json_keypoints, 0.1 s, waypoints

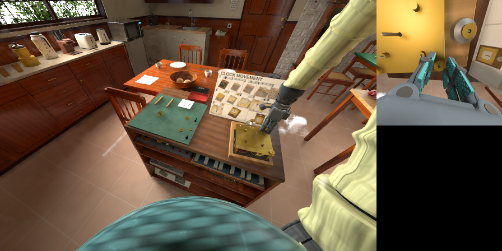R 549 -488 106, -1 1 -100, 74 -67 -1, 28. Base. Camera 130 -10 605, 70 -8 -71, -11 -99 0
{"arm": {"points": [550.0, -489.2, 226.4, 531.4, -472.5, 106.6, 567.1, -504.5, 106.2]}, "base": [0.0, 0.0, 0.000]}

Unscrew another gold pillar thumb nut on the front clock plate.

{"arm": {"points": [550.1, -488.4, 226.1, 545.2, -472.7, 106.2, 553.6, -503.5, 106.0]}, "base": [0.3, 0.1, 0.000]}
